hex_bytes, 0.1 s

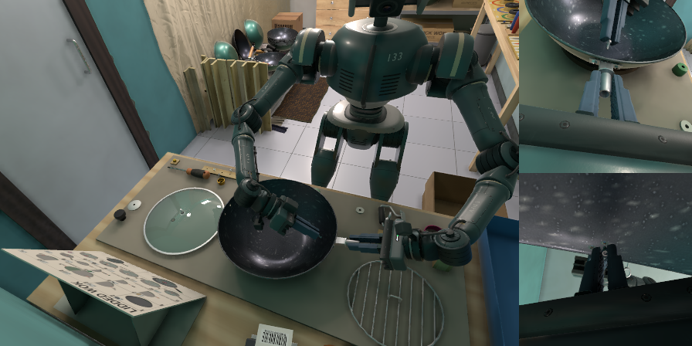R 82 651 426, 81 48 -33, 15 38 91, 7. L 179 644 385, -83 42 36, 39 0 92, 14. Base. Camera 748, -7 69 72, 100 10 0

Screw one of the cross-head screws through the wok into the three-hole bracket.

7FB7F38147F0809605F49800800800800800800FFF800800800
